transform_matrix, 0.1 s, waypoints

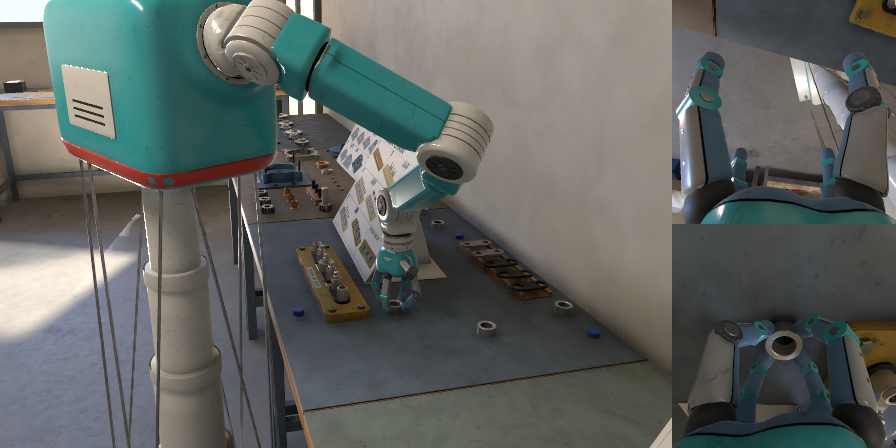R 326 -287 17, -1 0 -100, -27 96 0, 29, tips 0 -21 123, 22 0 122, 0 21 122, -21 0 123. L 323 228 222, -1 0 -100, 50 -87 -1, 126, tips 0 73 123, 73 0 123, 0 -73 123, -73 0 123. Base. Camera -523 -1038 597, 64 69 -34, 74 -68 -1
right matrix: -0.963 -0.270 -0.009 0.326 -0.270 0.963 -0.003 -0.287 0.009 0.000 -1.000 0.017; gripper: 0.029; thumb: 0.000 -0.021 0.123; index: 0.022 0.000 0.122; middle: 0.000 0.021 0.122; ring: -0.021 0.000 0.123
left matrix: 0.867 0.498 -0.010 0.323 0.498 -0.867 0.001 0.228 -0.008 -0.006 -1.000 0.222; gripper: 0.126; thumb: 0.000 0.073 0.123; index: 0.073 0.000 0.123; middle: 0.000 -0.073 0.123; ring: -0.073 0.000 0.123
base: 0.000 0.000 0.000

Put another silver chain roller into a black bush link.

right matrix: -0.963 -0.269 -0.009 0.326 -0.269 0.963 -0.011 -0.285 0.012 -0.008 -1.000 0.045; gripper: 0.014; thumb: 0.000 -0.006 0.115; index: 0.000 0.000 0.111; middle: 0.000 -0.001 0.111; ring: 0.002 0.000 0.111
left matrix: 0.867 0.498 -0.009 0.323 0.498 -0.867 0.001 0.227 -0.008 -0.006 -1.000 0.222
base: -0.001 0.000 0.001
